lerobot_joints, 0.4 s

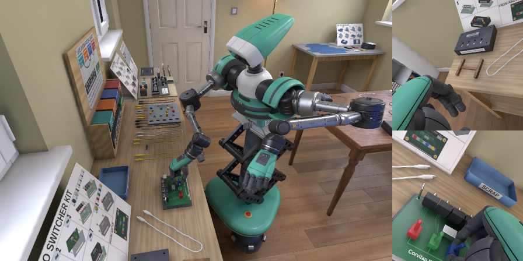R joints 81 -5 -87 70 32 -86 101, 561 139 37, 4 12 -99, 93 -36 -1, 3, tips 15 34 124, 16 60 125, 6 45 63, -10 43 56, -22 42 51. L joints 68 112 -54 131 72 -61 54, 421 430 202, 1 0 -100, -92 -39 -1, 22, tips 15 -28 124, 24 -65 125, 7 -65 125, -10 -40 66, -21 -39 59. Torso joints 190. Base. Camera 881 843 805, -42 -73 -54, -87 49 1
{"right_j1.pos": 80.8, "right_j2.pos": -4.6, "right_j3.pos": -86.9, "right_j4.pos": 69.9, "right_j5.pos": 32.3, "right_j6.pos": -85.7, "right_j7.pos": 100.5, "right_grip.pos": 3, "right_thumb_x.pos": 15.0, "right_thumb_y.pos": 34.3, "right_thumb_z.pos": 124.2, "right_index_x.pos": 15.6, "right_index_y.pos": 60.0, "right_index_z.pos": 125.2, "right_middle_x.pos": 6.5, "right_middle_y.pos": 44.9, "right_middle_z.pos": 62.7, "right_ring_x.pos": -10.5, "right_ring_y.pos": 42.6, "right_ring_z.pos": 55.9, "right_little_x.pos": -22.0, "right_little_y.pos": 41.7, "right_little_z.pos": 50.6, "left_j1.pos": 68.1, "left_j2.pos": 111.8, "left_j3.pos": -54.3, "left_j4.pos": 130.9, "left_j5.pos": 72.2, "left_j6.pos": -60.8, "left_j7.pos": 54.5, "left_grip.pos": 23, "left_thumb_x.pos": 15.2, "left_thumb_y.pos": -28.3, "left_thumb_z.pos": 124.3, "left_index_x.pos": 23.6, "left_index_y.pos": -65.5, "left_index_z.pos": 125.0, "left_middle_x.pos": 6.7, "left_middle_y.pos": -65.4, "left_middle_z.pos": 124.9, "left_ring_x.pos": -9.8, "left_ring_y.pos": -40.4, "left_ring_z.pos": 66.1, "left_little_x.pos": -21.0, "left_little_y.pos": -39.5, "left_little_z.pos": 59.2, "t1.pos": 190.0, "forward.pos": 0.0, "left.pos": 0.0, "turn_left.pos": 0.0}

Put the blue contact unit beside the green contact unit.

{"right_j1.pos": 80.2, "right_j2.pos": -5.0, "right_j3.pos": -87.3, "right_j4.pos": 68.8, "right_j5.pos": 31.9, "right_j6.pos": -84.8, "right_j7.pos": 100.5, "right_grip.pos": 0, "right_thumb_x.pos": 18.0, "right_thumb_y.pos": 54.3, "right_thumb_z.pos": 116.3, "right_index_x.pos": 19.1, "right_index_y.pos": 40.5, "right_index_z.pos": 117.2, "right_middle_x.pos": 6.4, "right_middle_y.pos": 44.9, "right_middle_z.pos": 62.7, "right_ring_x.pos": -10.7, "right_ring_y.pos": 42.8, "right_ring_z.pos": 55.7, "right_little_x.pos": -21.5, "right_little_y.pos": 41.7, "right_little_z.pos": 50.6, "left_j1.pos": 68.0, "left_j2.pos": 111.6, "left_j3.pos": -54.3, "left_j4.pos": 130.7, "left_j5.pos": 72.2, "left_j6.pos": -60.8, "left_j7.pos": 54.4, "left_grip.pos": 23, "left_thumb_x.pos": 15.3, "left_thumb_y.pos": -28.1, "left_thumb_z.pos": 124.3, "left_index_x.pos": 23.6, "left_index_y.pos": -64.8, "left_index_z.pos": 125.0, "left_middle_x.pos": 6.7, "left_middle_y.pos": -65.5, "left_middle_z.pos": 124.9, "left_ring_x.pos": -9.8, "left_ring_y.pos": -40.4, "left_ring_z.pos": 66.1, "left_little_x.pos": -20.7, "left_little_y.pos": -39.4, "left_little_z.pos": 59.2, "t1.pos": 189.9, "forward.pos": 0.0, "left.pos": 0.1, "turn_left.pos": 0.0}
